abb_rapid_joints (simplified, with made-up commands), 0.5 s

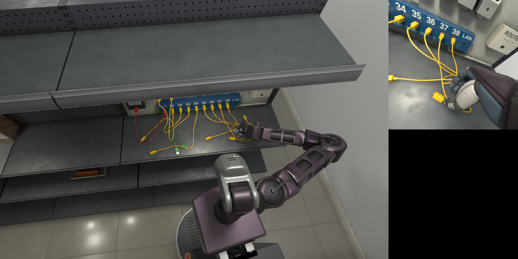R joints 95 79 -112 135 45 -65 101, 412 -250 1105, 3 28 -96, 88 -46 -10, 25, tips 13 21 105, 18 58 105, 3 58 105, -10 59 102, -23 60 92. Torso joints 837. Base. Camera 4 100 2001, 48 -13 -87, -28 -96 -1
MoveAbsJ [95.2,79.3,-111.8,135.4,45.3,-64.8,101.4], v10, fine, tool0;
g_MoveTo 24.8;
Set_thumb [12.5,20.7,104.8];
Set_index [18.0,58.1,105.2];
Set_middle [3.4,58.0,105.4];
Set_ring [-10.5,59.0,102.1];
Set_little [-23.2,60.2,91.9];
Set_torso [836.6];
Set_base [0.0,0.0,0.0];

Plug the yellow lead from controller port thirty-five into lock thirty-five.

MoveAbsJ [92.3,72.2,-111.6,133.3,44.0,-65.7,107.1], v80, fine, tool0;
g_MoveTo 25.1;
Set_thumb [12.6,20.0,104.8];
Set_index [17.3,57.9,105.9];
Set_middle [3.4,58.0,105.5];
Set_ring [-10.5,58.9,102.0];
Set_little [-23.3,59.8,91.9];
Set_base [-0.1,-0.2,0.0];
